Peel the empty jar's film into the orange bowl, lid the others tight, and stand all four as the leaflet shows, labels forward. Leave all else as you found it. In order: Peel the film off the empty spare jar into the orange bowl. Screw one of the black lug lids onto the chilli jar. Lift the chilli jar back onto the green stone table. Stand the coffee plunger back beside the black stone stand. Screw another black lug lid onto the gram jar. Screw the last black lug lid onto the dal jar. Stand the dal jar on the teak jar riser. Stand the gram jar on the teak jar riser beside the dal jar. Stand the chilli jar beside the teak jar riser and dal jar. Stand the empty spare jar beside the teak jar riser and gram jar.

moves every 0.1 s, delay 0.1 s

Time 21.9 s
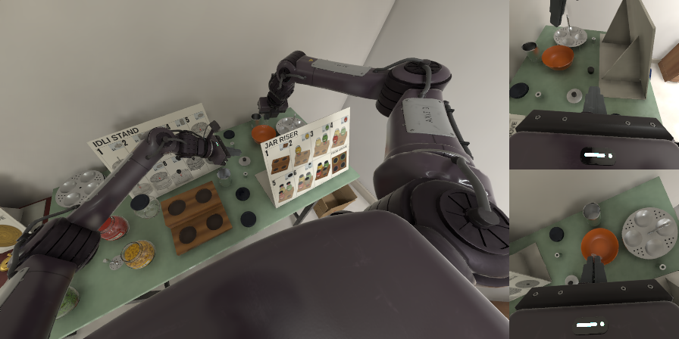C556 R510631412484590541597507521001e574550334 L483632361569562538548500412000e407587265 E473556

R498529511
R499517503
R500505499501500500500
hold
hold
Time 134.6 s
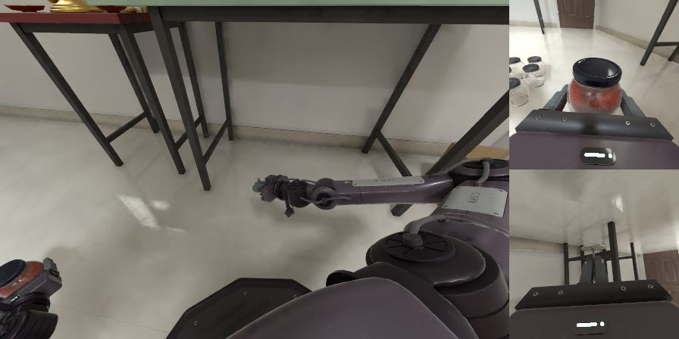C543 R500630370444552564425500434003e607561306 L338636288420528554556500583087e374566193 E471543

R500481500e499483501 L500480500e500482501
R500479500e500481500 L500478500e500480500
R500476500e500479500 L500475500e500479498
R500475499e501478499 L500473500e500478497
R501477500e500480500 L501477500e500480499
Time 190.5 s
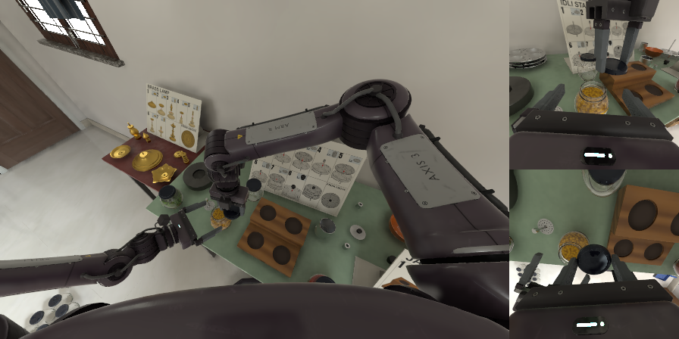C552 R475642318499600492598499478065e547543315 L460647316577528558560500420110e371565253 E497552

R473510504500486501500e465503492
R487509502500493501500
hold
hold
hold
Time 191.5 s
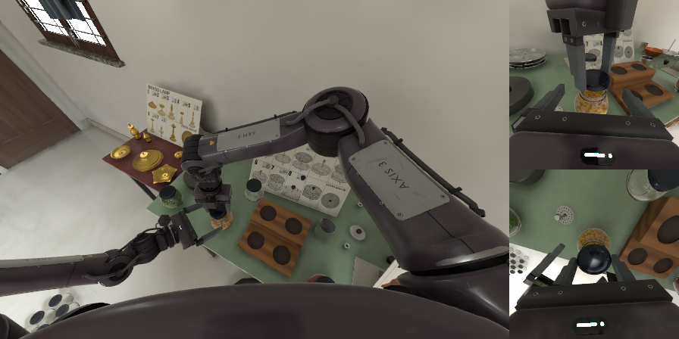C552 R465646320500600492600500496065e532545312 L461648316577528558560500420110e371566254 E497552

R502499499
hold
hold
R500505499 L502512501e505512507
R500511499500499500500 L504525503e508523509
R500511499 L508529506e511529509
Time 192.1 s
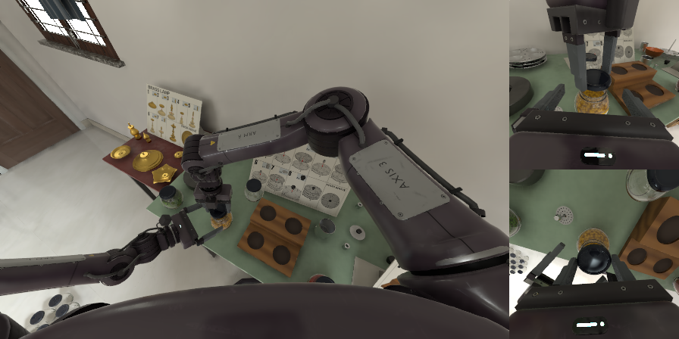C552 R465647320500600492600500496065e532545313 L461650317577528558560500420110e372568255 E497551

R500507500 L511528508500499500500e512528509
R501505499 L513522508e513524510
R502505498 L512515507
R501505498 L508507505
R501505499 L503501501500500500460
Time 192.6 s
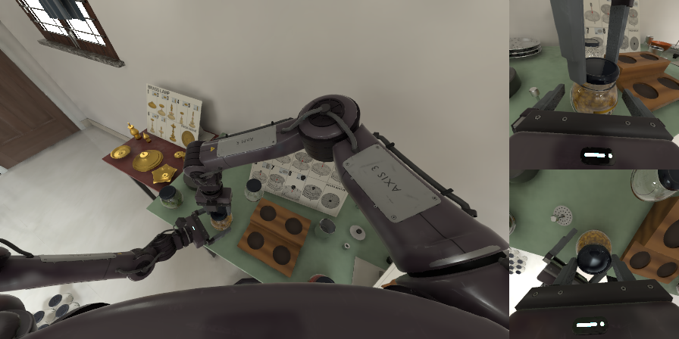C552 R465651320500600492600500497065e530548312 L466664321576527558561500421110e378581260 E497551

R501503499 L500499499500500500460
L500499499500500500460
hold
L501499500500500500460
L501499500500500500460
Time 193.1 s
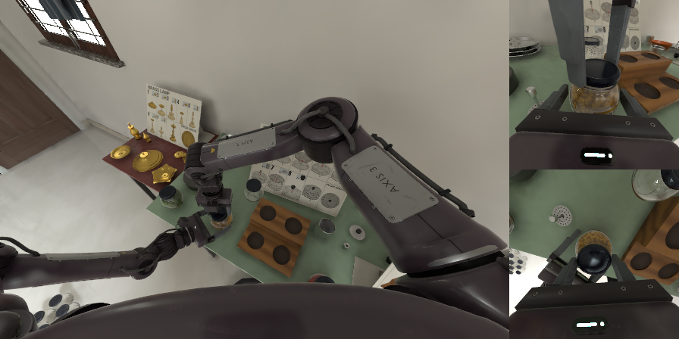C552 R465652320500600492600500497065e530549312 L467665322576527558561500421089e378582261 E497552

R501502499500504500500 L501499500501500500490
R501502498501522499500 L501499500501500500490
R501502498502540499500 L501499500500500501490
R501502499503548499500
R501502498502550498500
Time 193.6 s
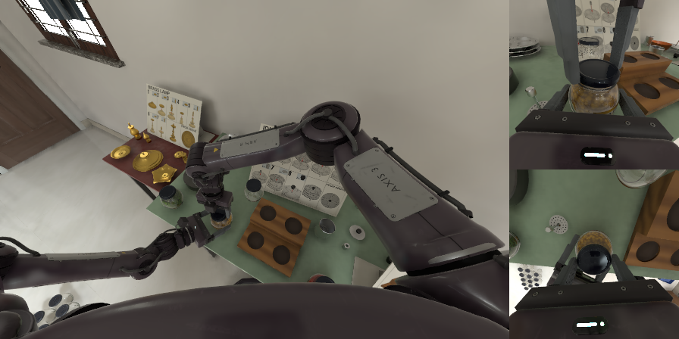C552 R465653320498600493597500474065e533552313 L467665322577527558561500421087e378582261 E497552

R501502498502551498500e499514500
R501502498501551497500
R501501498500550497500
R501501498500548498500e492506498
R501501498499538499500 L501499500501499500500
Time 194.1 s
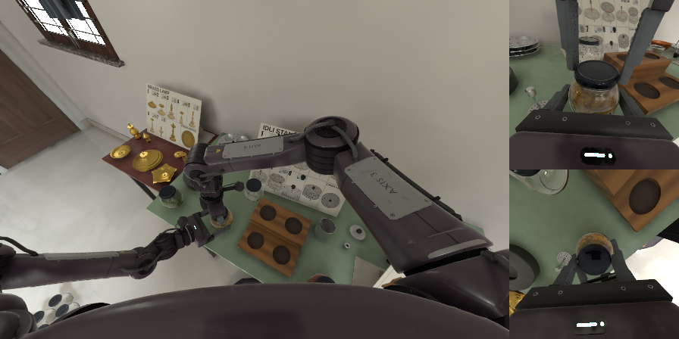C552 R465653320499600501526501403065e535560313 L467664322577528558560499420087e378581260 E497552

R501500498499525499500
R501500498499514500500
hold
hold
R502500498500507500500e499500499
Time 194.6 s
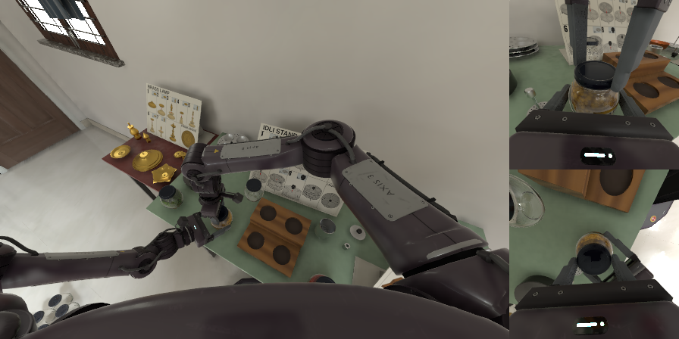C552 R464653320500600500488501401065e534560313 L467664321578527557559500419087e378581261 E497552

R502500498500511500515e496496500 L500499500500498500523
R501500498500509500500
R502500498499505500500
hold
hold
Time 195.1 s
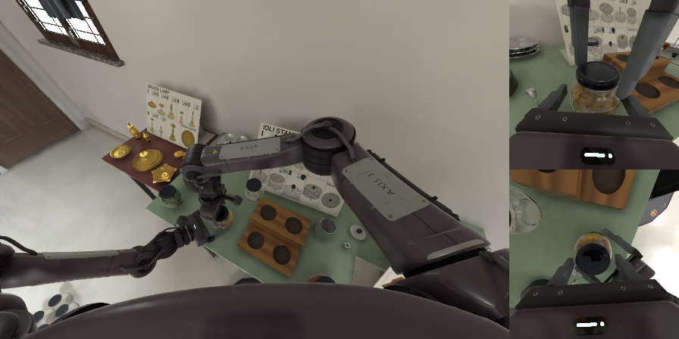C552 R465653320500600500478500402080e534559313 L467664322577527557560500420108e378581261 E497552

hold
L499498498
R501502499 L493491493
R501504499 L487485489
L491489491
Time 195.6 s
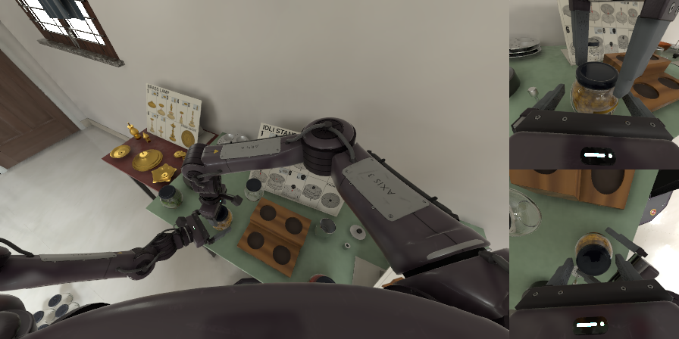C552 R465653320500600500477500403080e533559313 L465662321576527558561500421110e377579259 E497552

R501500499 L498496496
hold
R502500500500500500460
R501500500500500500460
R501499499500500500460
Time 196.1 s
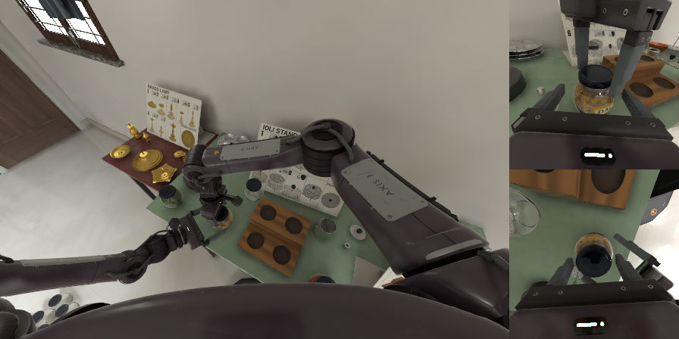C552 R465654320500600500477500403080e533560313 L463659319577527558561500420110e375577256 E497552

hold
hold
R501499499501500500460
R501499499501500500490
R501499499500500500490
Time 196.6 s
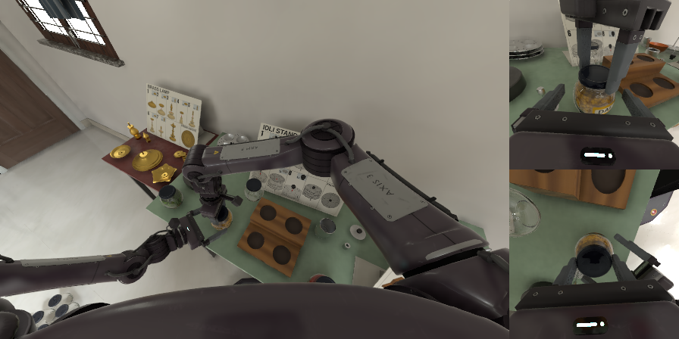C552 R465654320500600500477500403065e533560313 L463659319577527558561500420110e375577256 E497552

R501500499500500500490 L499497498
L491485492
L483472486
L481466483
L483466484
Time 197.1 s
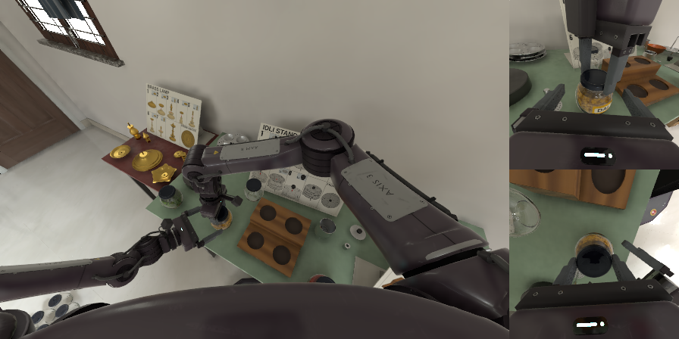C552 R465654320500600500477500403065e533560313 L459653315576527558561500421110e371570250 E497551

L487473488
L491482492500500500500
L496490496
hold
hold
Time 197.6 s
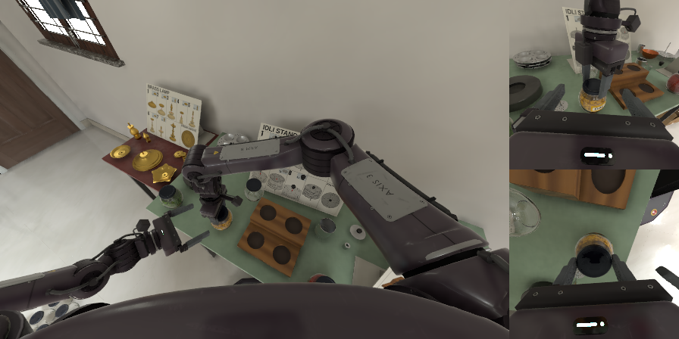C552 R465654320501600500477500403065e533560313 L452641310576527559561500421110e368559237 E497552

hold
R501482499e498483501
R501464499500501500500e500463502 Le501501501
R502452500e501452500
R507449499500501500500e505452498 L501499498
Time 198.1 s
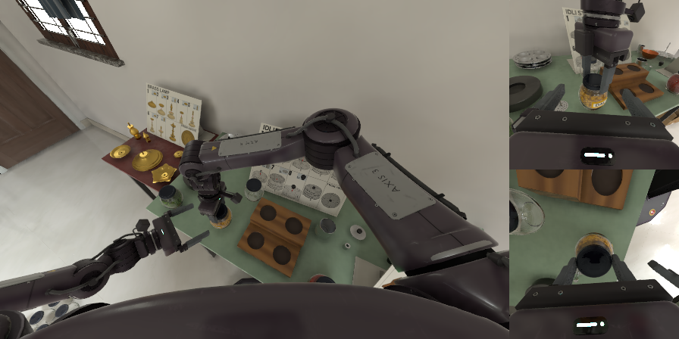C552 R465647320500600500477500403065e534552313 L452641310576527559561500421110e368559236 E497552

R519454500501502500500e516456498
R531464501500502500500e528468500
R541478503e537482502
R547491504500502500500e541492502
R549499503e543498501
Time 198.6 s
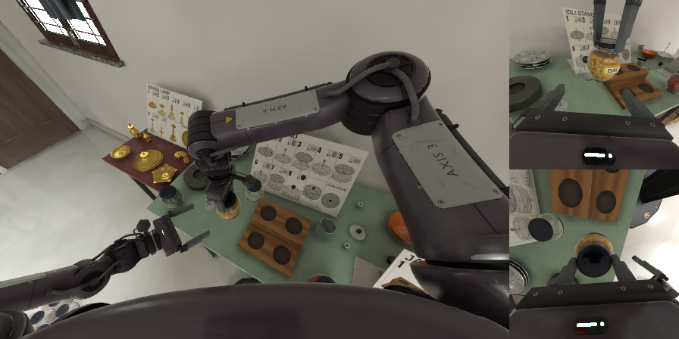C552 R475628321500600500474500403065e547533314 L452642310576527558561500421110e368560237 E497552

R549503502500501499500e541498498
R549505502500501499500e541500496
R547506502500502500500e540503494
R540510502e531505494
R530512501e521505495
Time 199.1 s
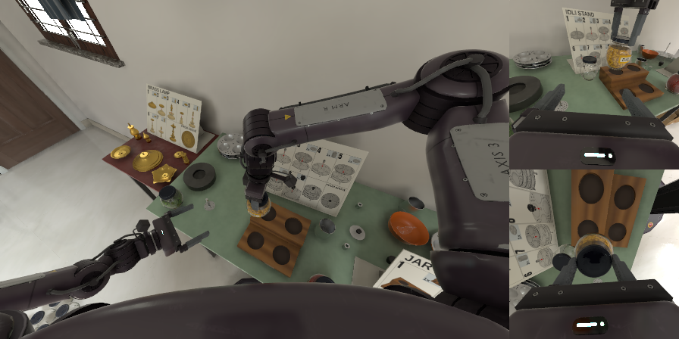C552 R504630323501600500471500404065e571533312 L452642310576527559561500421110e368560237 E497551

R516507500
R505501500
hold
hold
hold
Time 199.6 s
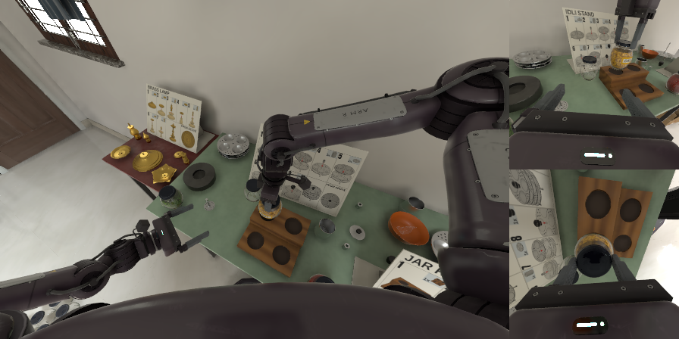C552 R511634324501600500471500404065e577534311 L451642310576527559561500421110e367559237 E497552

hold
R500505499500503500500
R499511500500506500500
R499511500
R500507499
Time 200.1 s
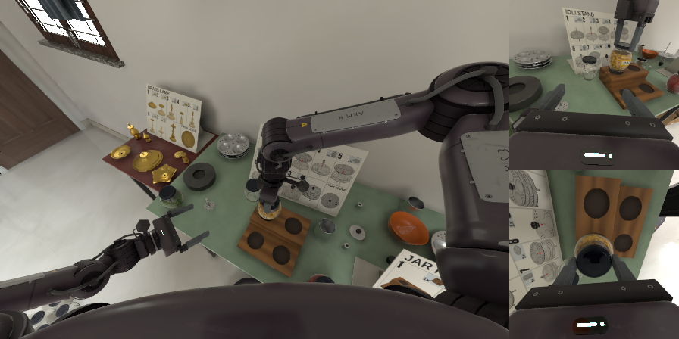C552 R511637324501600500466500406065e576536311 L451641310576527559561500421110e367559237 E497552

R501505498
R501506499500500500521
R501504499
hold
hold
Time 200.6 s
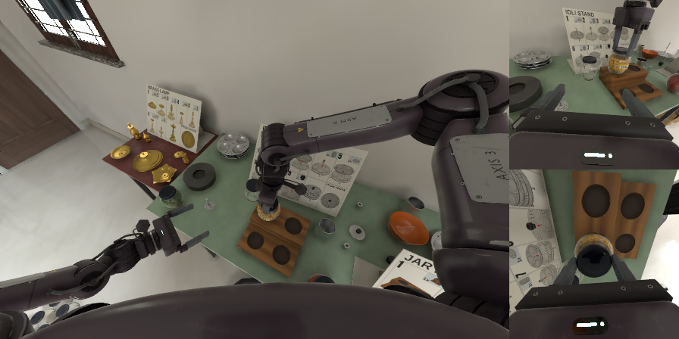C552 R511640324501600500466500406065e575538312 L451642310576527559561500421110e367560237 E497552

R501502499
hold
hold
hold
hold
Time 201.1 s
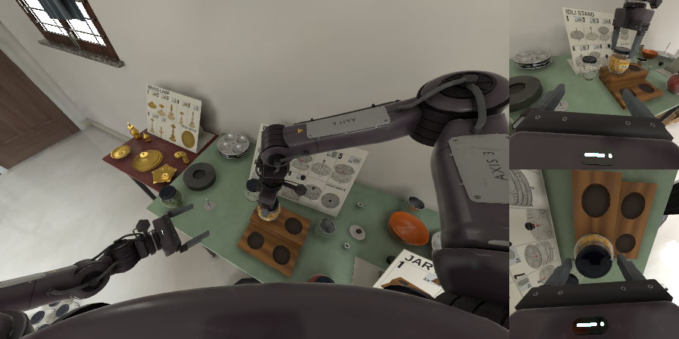C552 R511641324501600500466500406086e575539312 L452642310576527559561500421110e368560237 E497552

hold
R501483499 L485500512495499505476
R501468499 L470500524488498510500
R501466499e503480494 L464501528481496516500
R501471498 L462503528475493521500
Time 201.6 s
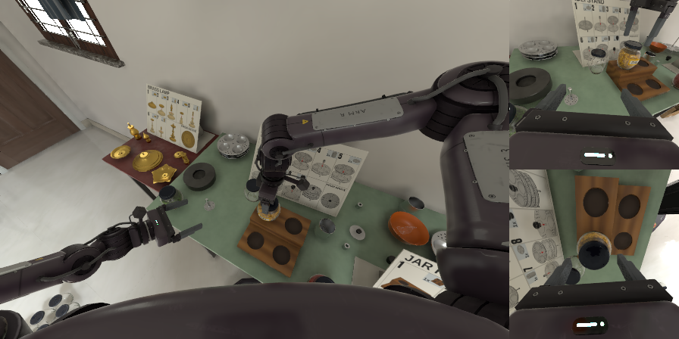C552 R511632324501600500466500406086e577535311 L443642317571542556563496422097e367556234 E497551

R501482499 L459503529473491524500
R502494499 L456503529472490527500
L454502530473488528500e504505555
R501500500 L454501530475487528500e511500569
L461503526482490522500e514500560
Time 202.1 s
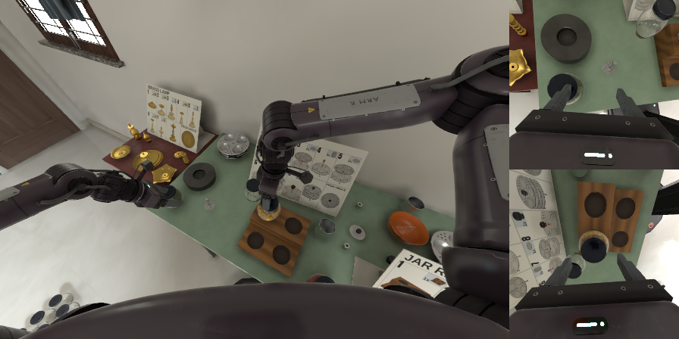C552 R511626324501600500466500406086e578530310 L421644332536587534578493438086e368556244 E497552

L471508521490495513500
L483507511496498506500
hold
hold
L502500499
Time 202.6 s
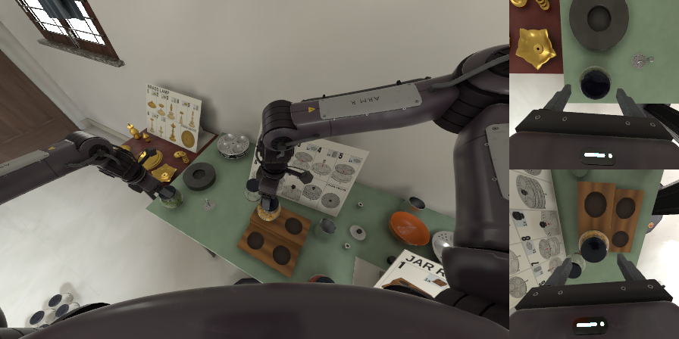C552 R511625324501600500466500406086e578530309 L407646341512597520585500447086e372555261 E497551

hold
hold
hold
R501500499 L502500499
hold
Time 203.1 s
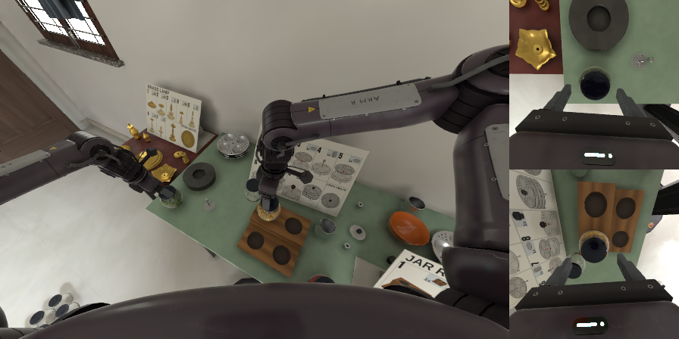C552 R511625324501600500466500406086e578530309 L407646341512597520585500447086e372555262 E497551

hold
L504508501
L506517503499500500500
L505519502
L502516500500500500460
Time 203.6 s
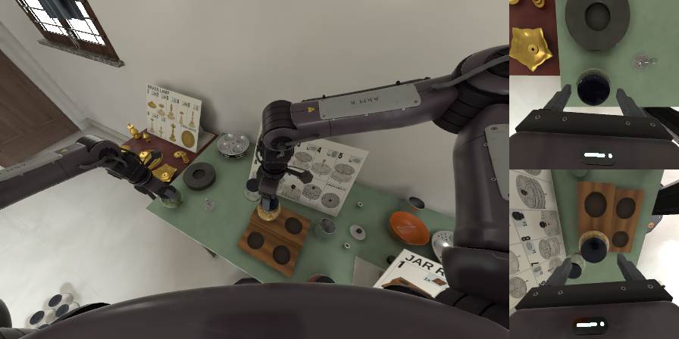C552 R511625324501600500466500406086e578530309 L408651343512597519585499447086e373557264 E497552

R501499499 L501509499501500500460
L501501499501500500460
hold
L501499499500500500460
L501499499500500500460
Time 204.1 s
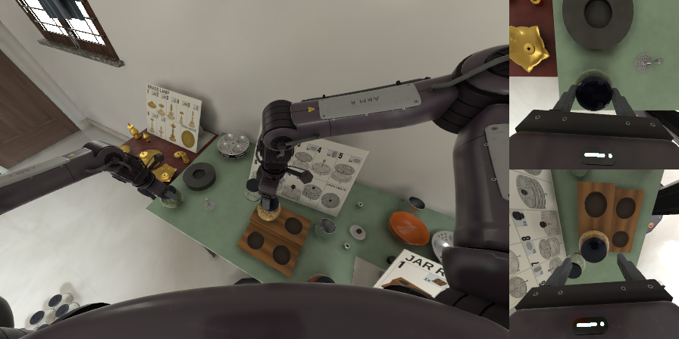C552 R511625324501600500466500406086e578530309 L408655343512597519585500447065e374558265 E497552

R505499500 L501496499500500500490
R520495505502495499500 L501480499500499500490
R537489511504488499500 L503460499500498501490
R548486514505480498500e531488481 L508449498500497501500
R553486515507473496500e531486477 L515447496500495500500
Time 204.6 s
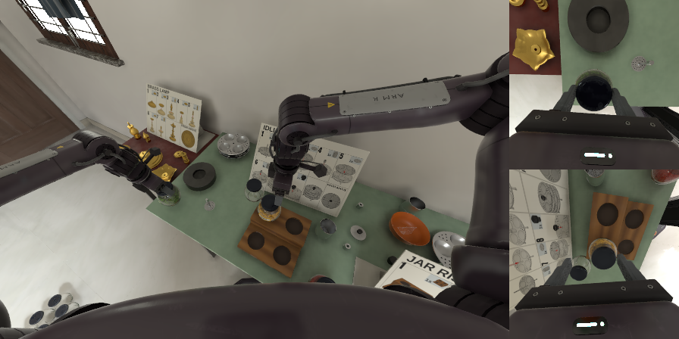C552 R522622328502600504478504403086e586528305 L409645342512598519586500448064e374556263 E497552

R552486516508470494500 L525454493500494500500
R551485517507470493500 L535463491500495500500
R551485518507471492500 L542473490500495500500
R552486518507471490500 L547481489500494500500e511491521
R553485517506471489500 L551485488500495500500e513485525
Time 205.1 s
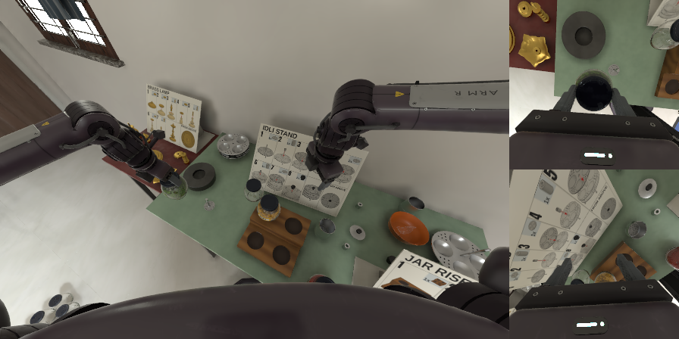C552 R550615338508598520535517408086e604524290 L426625338509598520591500458064e374551266 E497551

R552484516506471489500 L551486487500495500500e519479529
R552485516506472488500e523508469 L550487486500495500500e522473530
R552485516505472487500 L549487486500495500500e526471529
R551484517505472486500 L549486487500494500500e531470530
R550485517505474486500e518523475 L548487486500494500500e537468528
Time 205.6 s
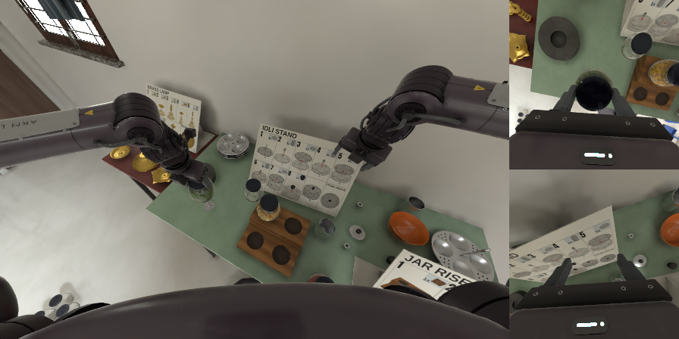C552 R579607348513592536581511442086e618528272 L454619332507598521595500467064e384539281 E497552

R545486515504481488500e513522481 L548487487500495499500e541470525
R537489510502488492500 L548487487500495499500e542477523
R520493506501494496500 L548486487500494500500e545475520
R505497501 L547487487500494500500e548479518
L546487487501495500500e547486515
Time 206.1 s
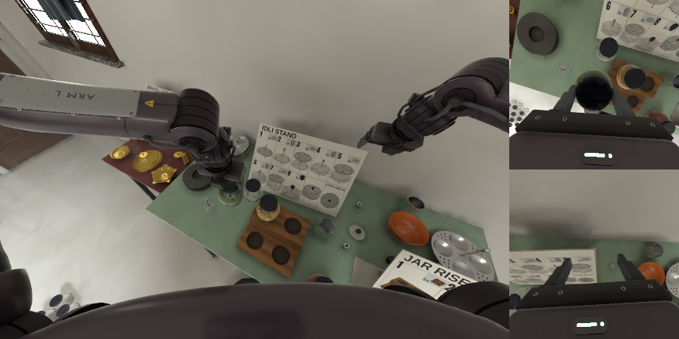C552 R597602355516588544594500466086e624538262 L481612325504598521598501478064e406523295 E497552

L547487486501495499500e550481508
L548487486500495499500e551482504
L548487487500495499500e550490503
L548487487501494500500e548500505
L547487487501494500500
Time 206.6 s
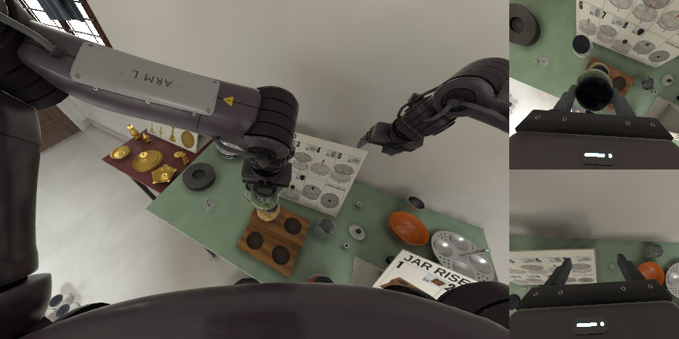C552 R597602355516588544594500465086e624538262 L508606319502598522599500488064e434514300 E497552

L547492486500495499500
L546500487500495499500
L537517489501495500500
L527532492501495499500
L514543495e523533507
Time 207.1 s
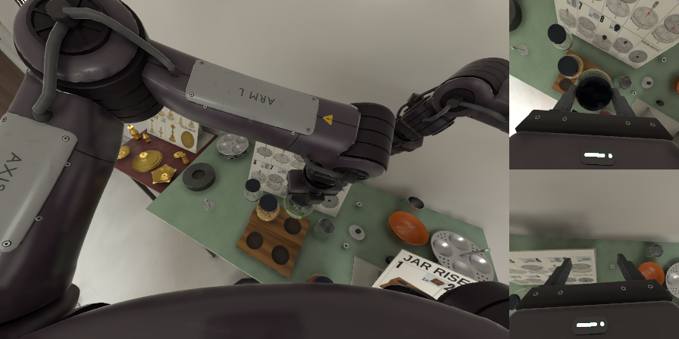C552 R596602355516588544594500465086e624538262 L532610313500597522600501499064e460518299 E497552

L503547498500498499500e512543512
L498545499500499500500e507543511
L497537499e504537508
L498520498
L498505498
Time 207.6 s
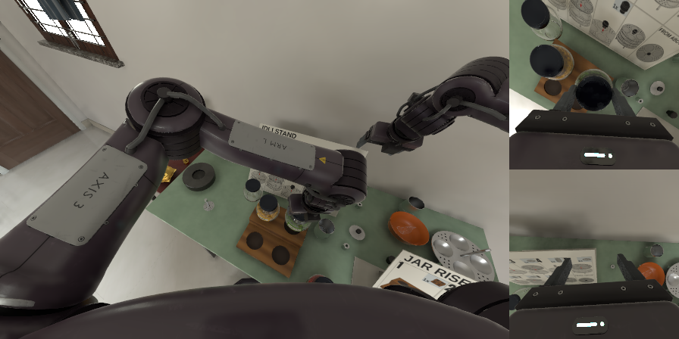C552 R596602355516588544594500465086e624538262 L535633312499598522600500502064e467538304 E497551

hold
hold
hold
hold
R498498499 L498498498
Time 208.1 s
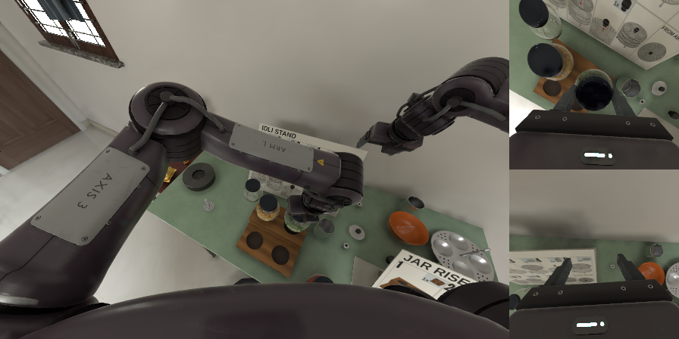C552 R596602355516588544594500465086e624538262 L534634312500597522600500502064e467540304 E497552

R497498498 L497497498
R497498498 L497497498
hold
hold
L499499499
L498505499
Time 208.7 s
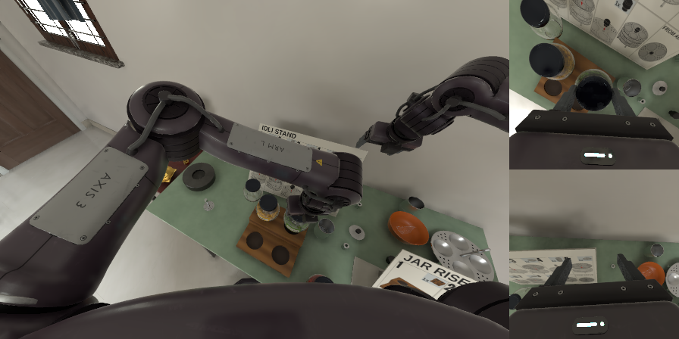C552 R596601355516588544594500465086e624537262 L534634312500597522600500502064e466540304 E497552

L496510498
L497510498
L498507499
L499506498
L499506498501500500521
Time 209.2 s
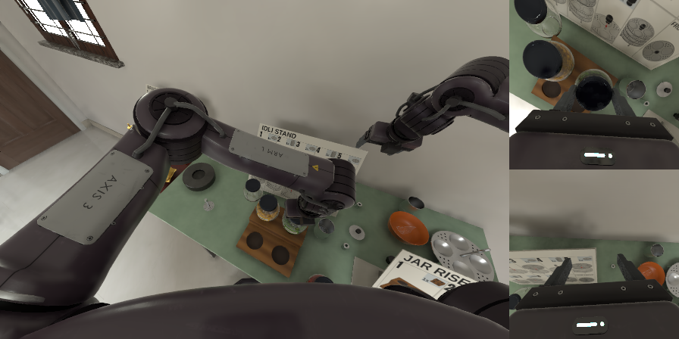C552 R596601355516588544594500465086e624537262 L533639312500597522600500502064e466542305 E497552

L499504499
hold
hold
hold
R499499499
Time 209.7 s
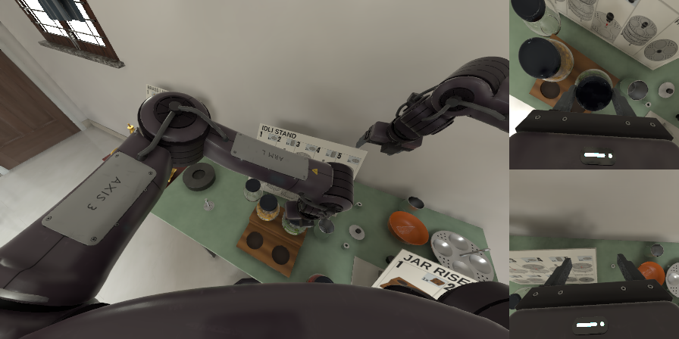C552 R596601355516588544594500465086e624537263 L533641312500597523600500502072e467543305 E497552

hold
hold
hold
hold
hold
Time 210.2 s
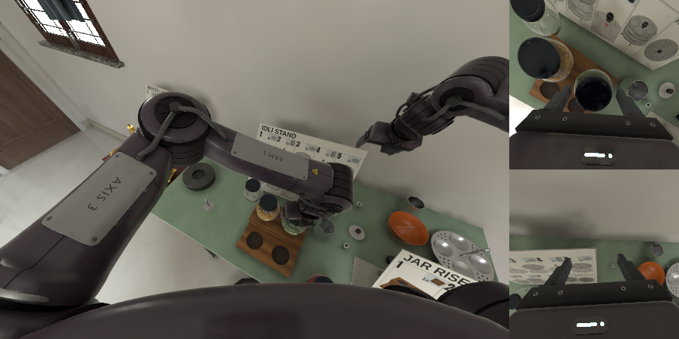C552 R596601355516588544594500465086e624537262 L533641312499597523600500502085e467543305 E497552

L499486499
L499473499
L498471499e497478497
L498475498e499475495
L499485498e501485496
